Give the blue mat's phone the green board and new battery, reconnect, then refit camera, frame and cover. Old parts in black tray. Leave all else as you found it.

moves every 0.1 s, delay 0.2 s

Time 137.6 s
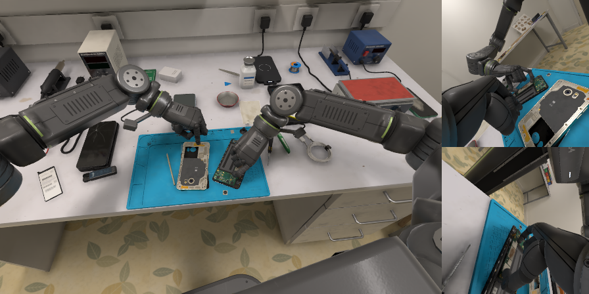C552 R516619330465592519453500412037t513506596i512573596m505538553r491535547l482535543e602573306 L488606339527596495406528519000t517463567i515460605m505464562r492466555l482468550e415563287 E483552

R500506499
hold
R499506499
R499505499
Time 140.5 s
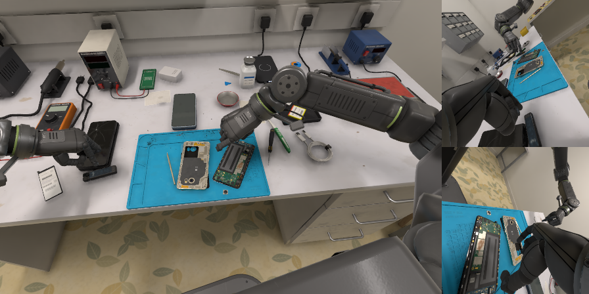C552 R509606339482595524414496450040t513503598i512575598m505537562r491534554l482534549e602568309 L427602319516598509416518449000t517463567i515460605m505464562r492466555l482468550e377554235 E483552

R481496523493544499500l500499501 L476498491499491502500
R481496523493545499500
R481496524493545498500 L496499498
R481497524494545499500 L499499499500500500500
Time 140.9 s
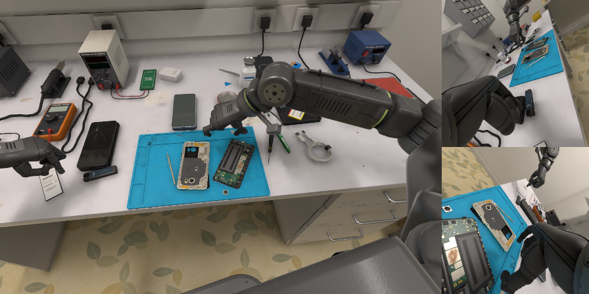C552 R504605346495598522400496496040t513503598i512576598m505537562r491534555l482533550e598567313 L412602314512599510426516435000t517463567i515460605m505464562r492466555l482468550e375553224 E483552

R481497523495544501500
R482497523496544504500
R483496523497544506500e469503514
R483496523498545507500e469491516
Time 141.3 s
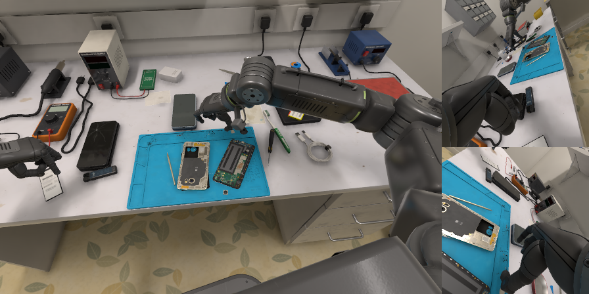C552 R498605353505599513410499543040t513503598i512576598m505537562r491534555l482533550e589569318 L411602313511599510427515433000t517463567i515460605m505464562r492466555l482468550e375553223 E483552

R483497523499545507500e467480518
R483497523499545507500e466474518
R484497523499544508500e463470517 L501500499
R484496523499544508500e457467516
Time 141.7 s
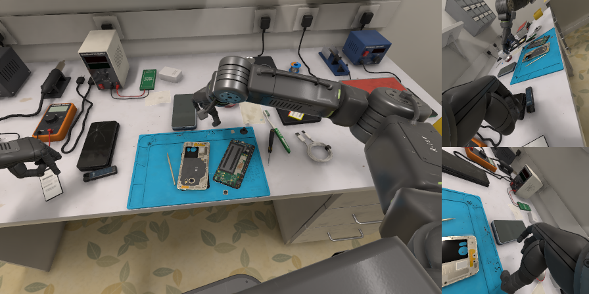C552 R492604360504600506440497580040t513503598i512576598m505537562r491534555l482533550e579568323 L411602313511599510427515434000t517463567i515460605m505464562r492466555l482468550e375553223 E483552

R484496522498544508500e453461514
R484496522498544507500e450455511
R485495522498543507500e447453506 Le500498503
R486495521499541507500e445456502 L501499499
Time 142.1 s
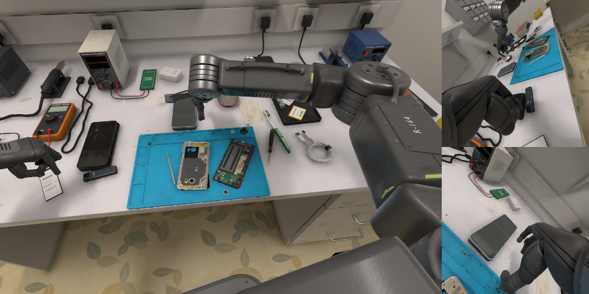C552 R486603367498600503484496599040t513503598i512576598m505537562r491534555l482533550e566558328 L411602313511599510427515434000t517463567i515460605m505464562r492466555l482468550e375553223 E483552

R489495518500535506500e454466498
R492495513500526505500e464477497
R496497507500516503500e476489498
R498498503e488494498
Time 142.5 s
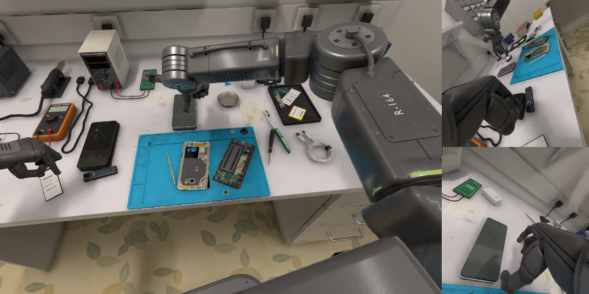C552 R481602374492600503529499596040t513503598i512576598m505537562r491534555l482533550e551544329 L411602313511599510427515434000t517463567i515460605m505464562r492466555l482468550e376552223 E483552

Re494498499
hold
hold
hold
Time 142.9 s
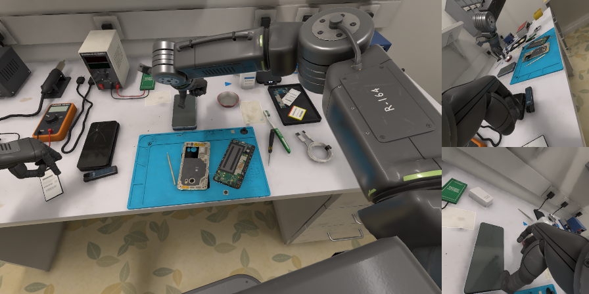C552 R480602376490599504542500591040t513503598i512576598m505537562r491534555l482533550e545541328 L411602313511599510427515434000t517463567i515460605m505464562r492466555l482468550e376552223 E483552

hold
hold
R502500500 L502499500
R503500500 L503499500
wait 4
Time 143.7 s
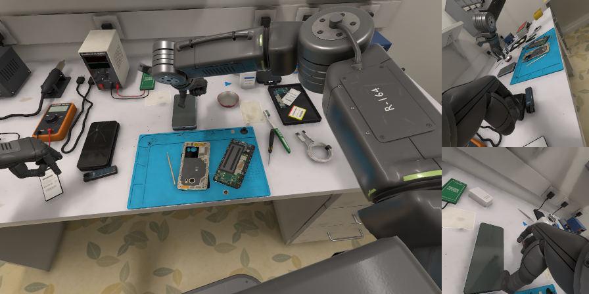C552 R480602376490599504542500591040t513503598i512576598m505537562r491534555l482533550e545541328 L411602313511599510427515434000t517463567i515460605m505464562r492466555l482468550e376552223 E483552

B500501500
B499505498
B497512495
B495518492
B493524490
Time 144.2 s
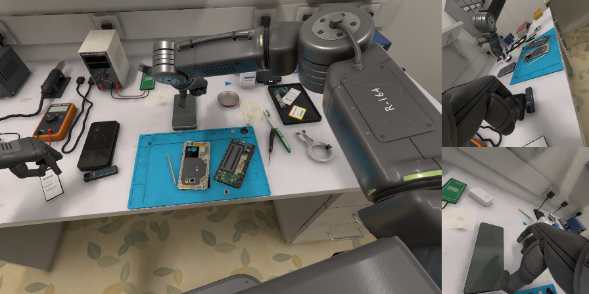C552 R480602376490599504542500591040t513503598i512576598m505537562r491534555l482533550e545541328 L411602313511599510427515434000t517463567i515460605m505464562r492466555l482468550e376552222 E483552

B492530488
B491536485
B490541483
B488546481
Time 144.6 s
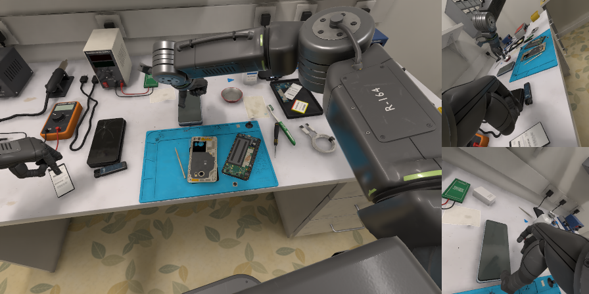C552 R480602376490599504542500591040t513503598i512576598m505537562r491534555l482533550e546541330 L411601313511599510427515434000t517463567i515460605m505464562r492466555l482468550e377552223 E483552

B487550479
B486554477
B485558476
B485562475
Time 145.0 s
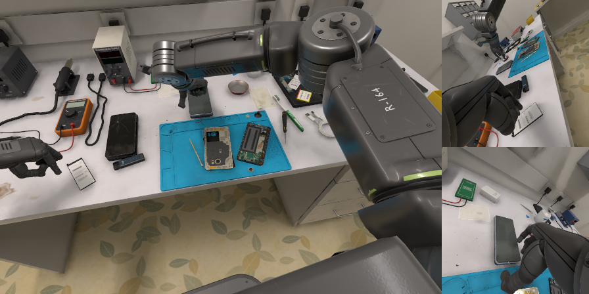C552 R480602376490599504542500591040t513503598i512576598m505537562r491534555l482533550e547541330 L411602313511599510427515434000t517463567i515460605m505464562r492466555l482468550e378552223 E483552

B484565473
B484567472
B483568471
B483570471
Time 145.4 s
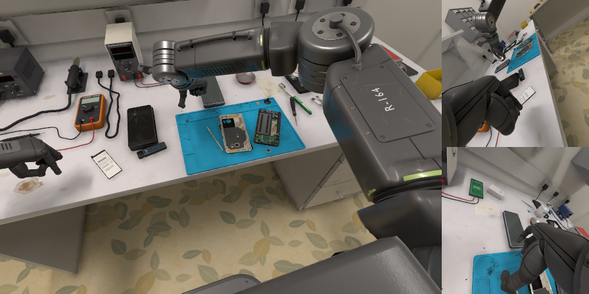C552 R480602376490599504542500591040t513503598i512576598m505537562r491534555l482533550e547541331 L411602313511599510427515434000t517463567i515460605m505464562r492466555l482468550e379552223 E483552

B482571471
B483571471
B483570471
B483569471
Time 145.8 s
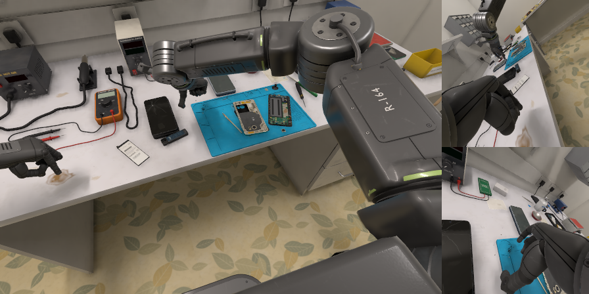C552 R480602376490599504542500591040t513503598i512576598m505537562r491534555l482533550e547541331 L411602313511599510427515434000t517463567i515460605m505464562r492466555l482468550e379552224 E483552

B483567472
B484565473
B485562474
B485559475
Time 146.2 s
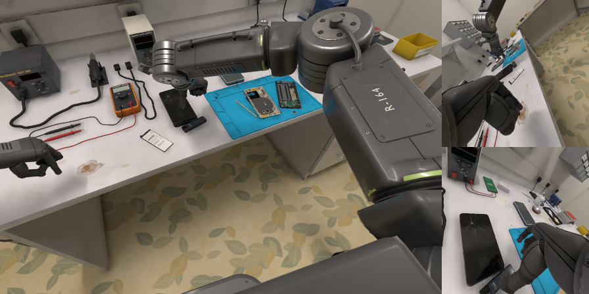C552 R480602376490599504542500591040t513503598i512576598m505537562r491534555l482533550e547541331 L411602313511599510427515434000t517463567i515460605m505464562r492466555l482468550e379552224 E483552

B486556477
B487552478
B488547480
B489542482
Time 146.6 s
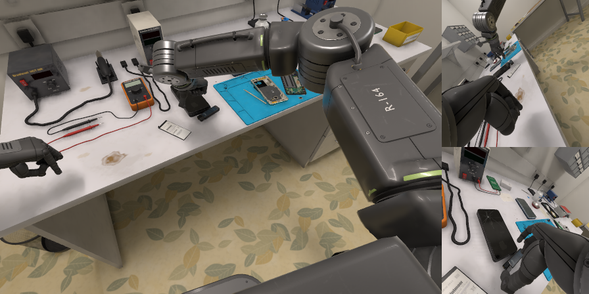C552 R480602376490599504542500591040t513503598i512576598m505537562r491534555l482533550e547541330 L412602313511599510427515434000t517463567i515460605m505464562r492466555l482468550e378552224 E483552

B490536485
B492531487
B493525490
B495520492
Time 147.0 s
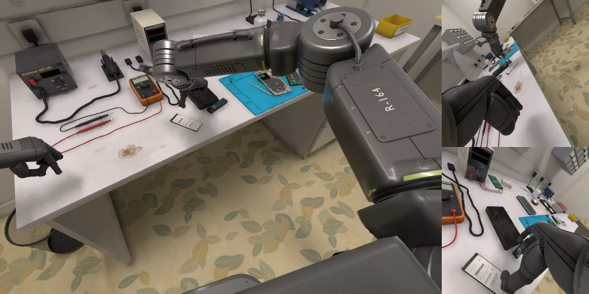C552 R480602376490599504542500591040t513503598i512576598m505537562r491534555l482533550e547541330 L412602313511599510427515434000t517463567i515460605m505464562r492466555l482468550e377552224 E483552

B497513494
B498507497
hold
hold
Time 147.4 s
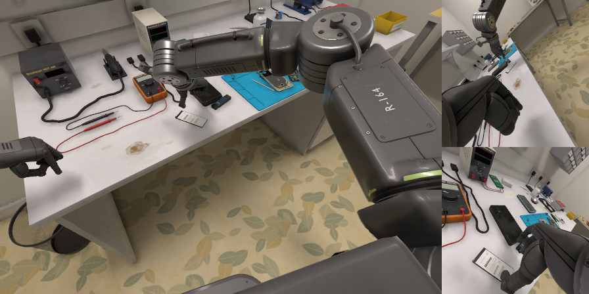C552 R480602376490599504542500591040t513503598i512576598m505537562r491534555l482533550e546541329 L412602314511599510427515434000t517463567i515460605m505464562r492466555l482468550e377552223 E483552

hold
hold
hold
R499510498t500505494i500495494e494503500
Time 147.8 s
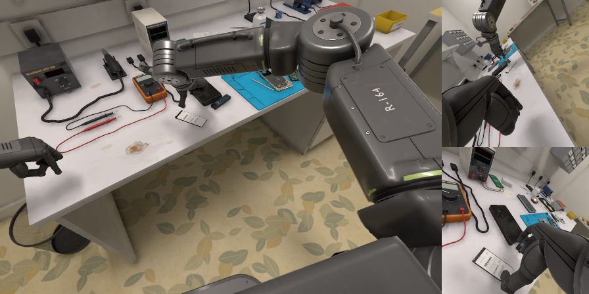C552 R480602376490599504542500591040t513503598i512576598m505537562r491534555l482533550e545541328 L411602313511599510427515434000t517463567i515460605m505464562r492466555l482468550e375552223 E483552

R499522498e489501499
R498535498500501500500i501495494e483503498
R498540499t500504497i501496498e482507498
R500538499t500503499i500498500
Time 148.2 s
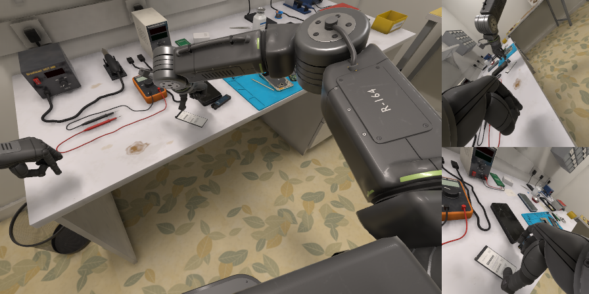C552 R479606376490599504542500591034t513508593i512571593m505537562r491534555l482533550e544541328 L411602313511599510427515434000t517463567i515460605m505464562r492466555l482468550e376552223 E483552

R501530499t500507499i500495500m500500499r500500498l501500498
R501519499t500499500i500499499m500500501r501500500l501500500
Rt500505499i501494498m500500499r500500499l501500499
Rt500499500i500501500m500500501r500500501l500500501
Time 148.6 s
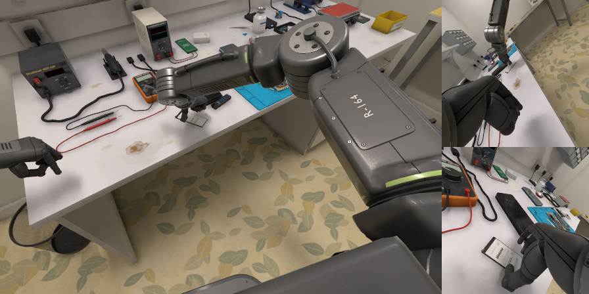C552 R479617376490599504543500590027t513513591i513567592m505537562r491534554l482533549e540543328 L411602313511599510427515434000t517463567i515460605m505464562r492466555l482468550e376552223 E483552

hold
Rt500498500
Ri500501500
R501500499
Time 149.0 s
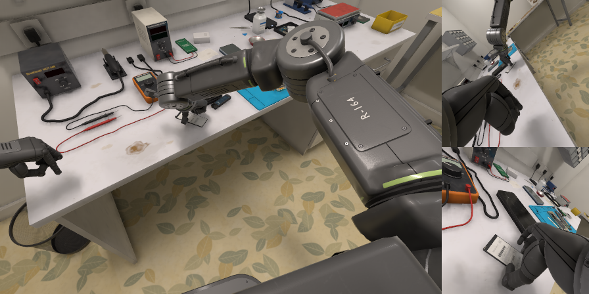C552 R479619376490599504543500590027t513512591i513567592m505537562r492534555l482533550e539545328 L411601313511599510427515434000t517463567i515460605m505464562r492466555l482468550e376552223 E483552

R502504499
R502509499
R502510499
R501508500
R501505500
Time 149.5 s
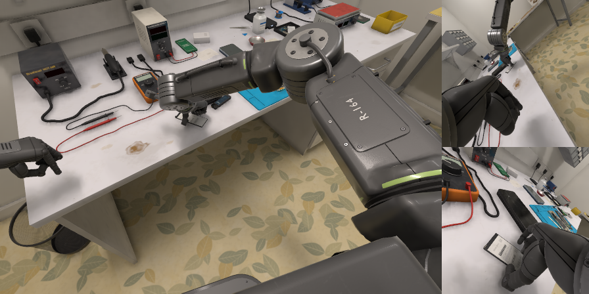C552 R479620376490599504543500590027t513512591i513567592m505537563r492534555l482533550e539546328 L411602313511599510427515434000t517463567i515460605m505464562r492466555l482468550e376552223 E483552

hold
hold
hold
R501499499t500503500i500497500
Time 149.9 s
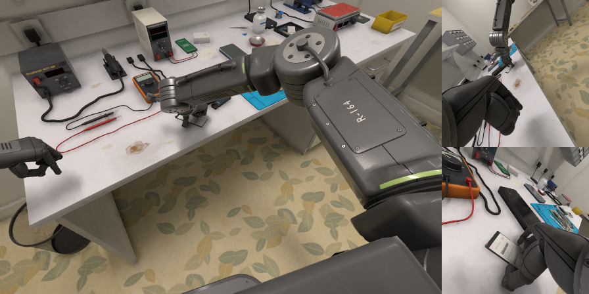C552 R479622376490599504543500590027t513512591i513567592m505537563r492534555l482533550e539547328 L411602313511599510427515434000t517463567i515460605m505464562r492466555l482468550e376552223 E483552

Rt501505500i501495500
hold
Ri501495500
Rt500500499i500498499
Rt499502499i500496499m500500498r500500499l500500499
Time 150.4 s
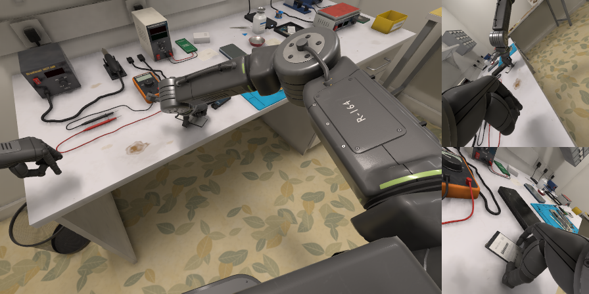C552 R479622376490599505543500590022t514515591i514563592m505537563r492534555l482533550e539547328 L411601313511599510427515434000t517463567i515460605m505464562r492466555l482468550e376552223 E483552

Ri500495499r500500498l500500498
Rt500505499m500500497
Rt501506499i501494499m500500497r500500498l501500498
Rt501507498i501492498r500500498l501501498
Rt501508498m500500498r500500498
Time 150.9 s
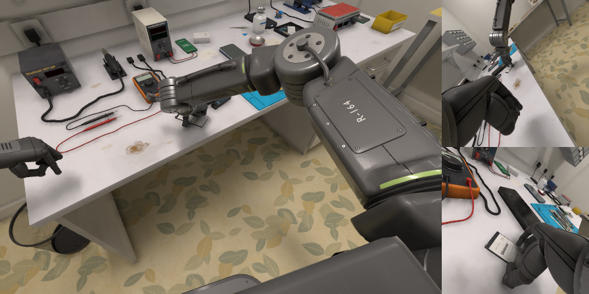C552 R479622376490599505543500590022t513515591i514562592m505537560r492534553l482533548e539547328 L411602313511599510427515434000t517463567i515460605m505464562r492466555l482468550e376552223 E483552

Rt500509498i501491497m500500498r500501498l500501498
hold
Rt501510497i502490496m500500498r500501498
R501497499
R501494499t501512497i502488496m500501498r500501498l500500499
R501489499
R501486499t501513496i502487495m500501498r500501498l500501498
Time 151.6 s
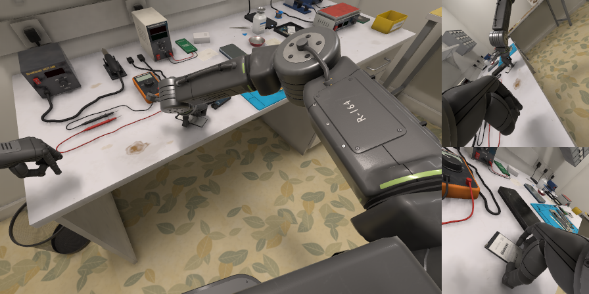C552 R479622376490599504543500590022t514515591i514562592m506537556r492535550l482534546e539547328 L411602313511599510427515434000t517463567i515460605m505464562r492466555l482468550e376552223 E483552

R501489499
R501493499t501515495i502486494
hold
hold
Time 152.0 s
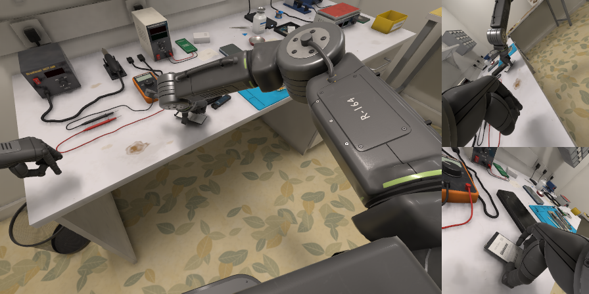C552 R479619376490599505543500590022t514515591i514562592m506538554r492536548l482535544e540545328 L411601313511599510427515434000t517463567i515460605m505464562r492466555l482468550e376552223 E483552

hold
R501491500
R501481500
R501471500e503484499
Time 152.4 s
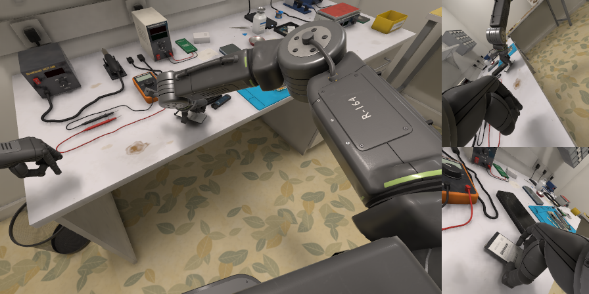C552 R479618376490599504543500590022t514515591i514562592m506538554r492536548l482535543e540545328 L411602313511599510427515434000t517463567i515460605m505464562r492466555l482468550e376552223 E483552

R501465499e504479498
R501468498e501480498
R501474499e500481497
R501484499
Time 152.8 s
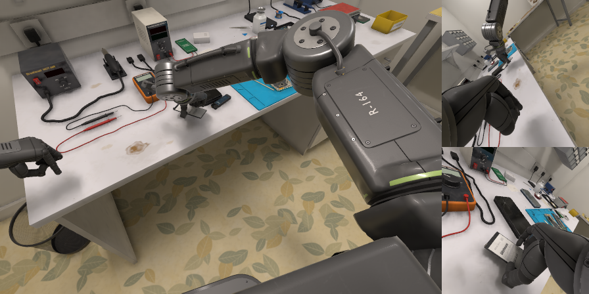C552 R479611376490599505543500590022t514515591i514562592m506538554r492536548l482535543e541541328 L411602313511599510427515434000t517463567i515460605m505464562r492466555l482468550e376552223 E483552

hold
hold
hold
hold
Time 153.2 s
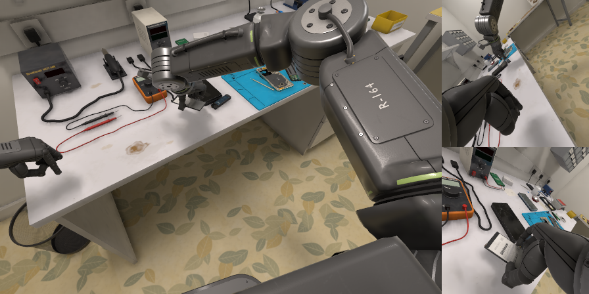C552 R479605376490599505543500590022t514515591i514562592m506538554r492536548l482535543e541536327 L411602313511599510427515434000t517463567i515460605m505464562r492466555l482468550e376552223 E483552

B500499500
B502494502
R502499500 B504488504
B506481507
B508475508
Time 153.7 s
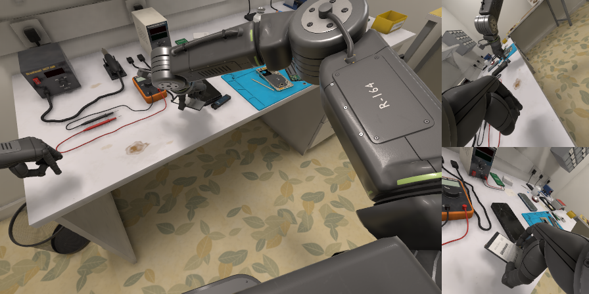C552 R479605376490599505543500590022t514515591i514562592m506538554r492536548l482535543e542536327 L412602313511599510427515434000t517463567i515460605m505464562r492466555l482468550e376552223 E483552

B511469511
R501499499 B513464513
B515458515
B516453516
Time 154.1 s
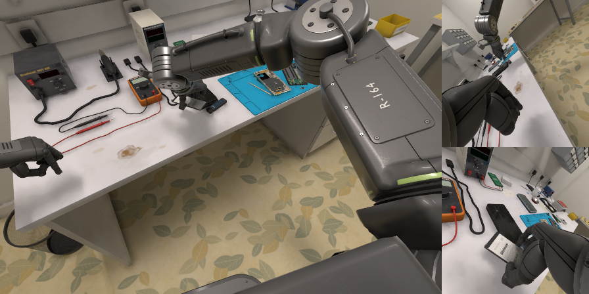C552 R479605376490599505543500590022t514515591i514562592m506538554r492536548l482535543e542536328 L412601314511599510427515434000t517463567i515460605m505464562r492466555l482468550e376552223 E483552

B518448517
B520444519
B521440520
B522437522
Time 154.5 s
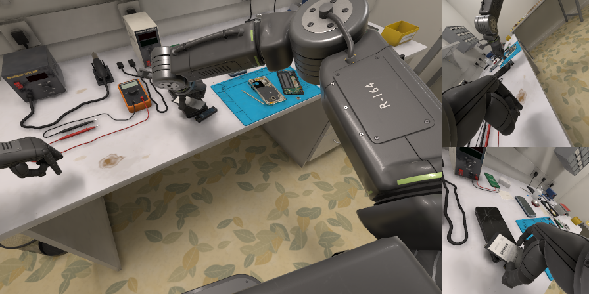C552 R479605376490599504543500590022t514515591i514562592m506538554r492536548l482535543e542536327 L412602313511599510427515434000t517463567i515460605m505464562r492466555l482468550e376552223 E483552

B523434523
B524432523
B525431523
B525430524
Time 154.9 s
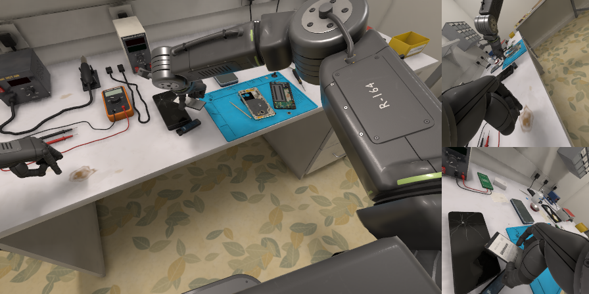C552 R479605376490599504543500590022t514515591i514562592m506538554r492536548l482535543e541536327 L412602313511599510427515434000t517463567i515460605m505464562r492466555l482468550e376552223 E483552

B525429525
Rt500514495m500500499r499501499l500500499 B525429525
B525430524
B524432523
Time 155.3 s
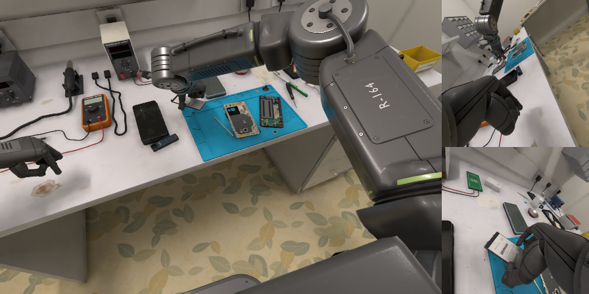C552 R479605376490599504543500590022t514515591i514562592m506538554r492536548l482535543e541536327 L411602313511599510427515434000t517463567i515460605m505464562r492466555l482468550e376552223 E483552

B524434523
B523436522
B522438521
B520442520
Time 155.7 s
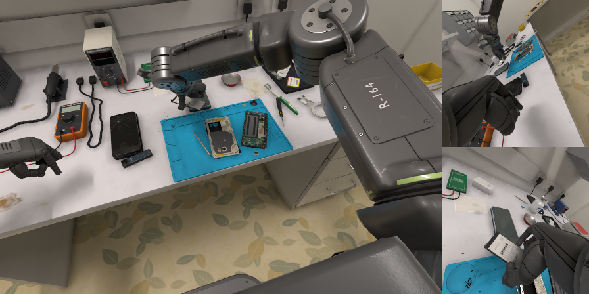C552 R479605376490599504543500590022t514515591i514562592m506538553r491537547l481535543e541536327 L411601313511599510427515434000t517463567i515460605m505464562r492466555l482468550e375552223 E483552

B519446519
B517451517
B515456515
B513461513
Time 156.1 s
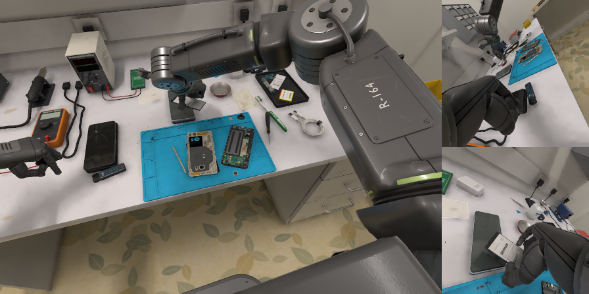C552 R479605375490599504543500590022t514515591i514562592m506538553r491537547l481535543e541536327 L411601313511599510427515434000t517463567i515460605m505464562r492466555l482468550e375552222 E483552

B512466511
B510472510
B507479508
B505485505
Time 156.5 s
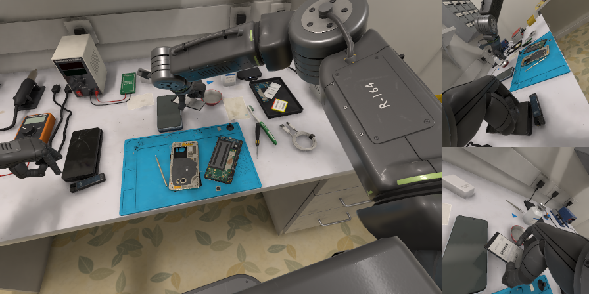C552 R479605375490599504543500590022t514515591i514562592m506538553r491537547l481535543e541536327 L411601313511599510427515434000t517463567i515460605m505464562r492466555l482468550e375552223 E483552

B503491503
hold
hold
hold
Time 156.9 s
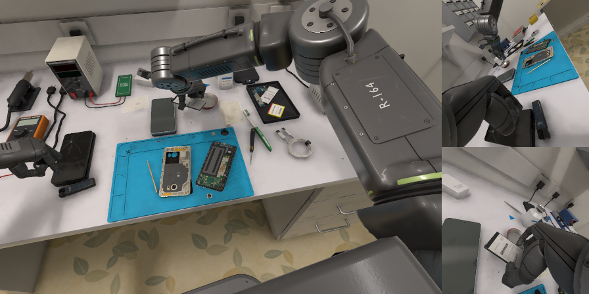C552 R479605375490599504543500590022t514515591i514562592m506538553r491537547l481535543e541536327 L411601313511599510427515434000t517463567i515460605m505464562r492466555l482468550e375552222 E483552

R504499494500494500500 L513500503500505499500
R508500489500487500500 L528501509500510499500
R512501482500477501500 L547502515501516498500
R515501476500470501500 L559504519501521497500
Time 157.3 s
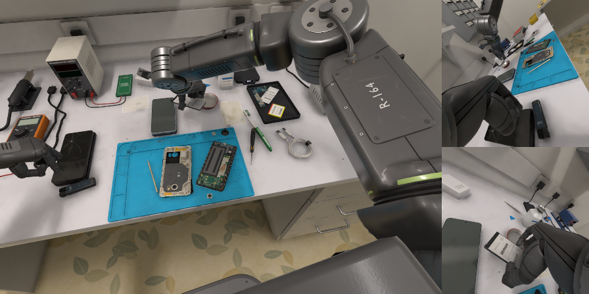C552 R479605375490599504542500591022t514515591i514562592m506538553r491537547l481535543e542536327 L412602313512599510426515434000t517463567i515460605m505464562r492466555l482468550e376552223 E483552

R517501471500465501500e546491499 L567504521502524496500e510508557
R517501468499463501500e548491496 L571504523502526496500
R517500468499463501500 L572505523502526496500
R517501467499462501500 L573505523501526496500
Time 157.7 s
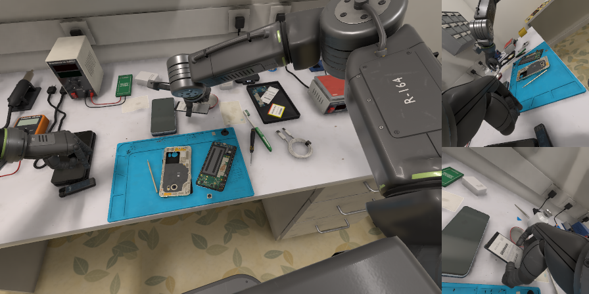C552 R483605369489599502515500599022t514515591i514562592m506538553r491537547l481535543e553533327 L428603319516598508415518451000t517463567i515460605m505464562r492466555l482468550e377554236 E483552

R517501468499462501500 L573505523501526496500
R518501468499462501500e541498490 L572504523502526496500e541514566
R518501468500462501500e539500489 L571504523502526496500e547513563
R517500468500462501500e538505488 L567504521502524496500e551512558
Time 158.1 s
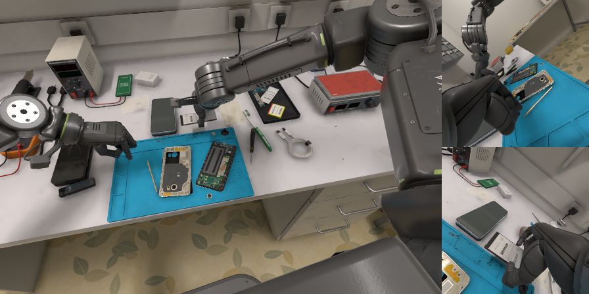C552 R488606359489599497474500597022t514515591i514562592m506538553r491537547l481535543e568532325 L450605327522598503405522477000t517463567i515460605m505464562r492466555l482468550e385558257 E483552

R517501468500462501500e536509488 L556503517502520497500e547511547
R516501469499462500500e534512489 L543502513502515497500e538509534
R516503468499462500500e532516489 L526501507501509498500
R515506469499462501500e527515490
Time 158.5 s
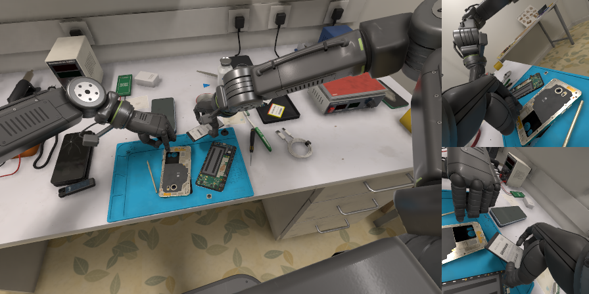C552 R493606349491599492437500578022t514515591i514562592m506538553r491537547l481535543e581532322 L472606334526597498404526504000t517463567i515460605m505464562r492466555l482468550e399562276 E483552

R514515471500465501500e517517494
R511523476500470501500
R508528483500480501500
R504527491
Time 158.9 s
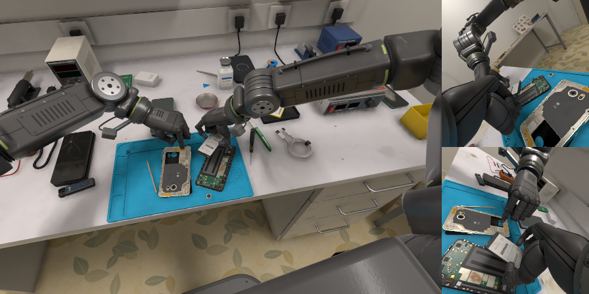C552 R498608339495599489411500546022t514515591i514562592m506538553r491537547l481535543e589537318 L478606336527596496405528512000t517463567i515460605m505464562r492466555l482468550e405563280 E483552

R502519496
hold
hold
hold
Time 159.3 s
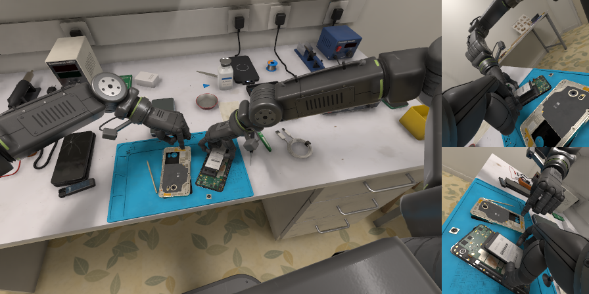C552 R500617335496599488405500530022t514515591i514562592m506538553r491537547l481535543e590542319 L478607336528596496405528511000t517463567i515460605m505464562r492466555l482468550e405563280 E483552

Rt499514495i503486495
hold
hold
hold
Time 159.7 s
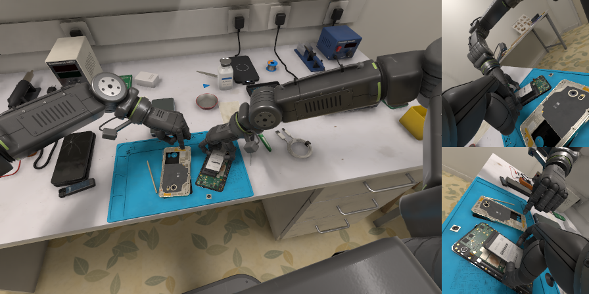C552 R501618335496599488405500530022t513515591i514562592m506538553r491537547l481535543e590543319 L478607336528596496405528511000t517463567i515460605m505464562r492466555l482468550e405563280 E483552

hold
R499499499 L499500499
hold
hold
L499499499
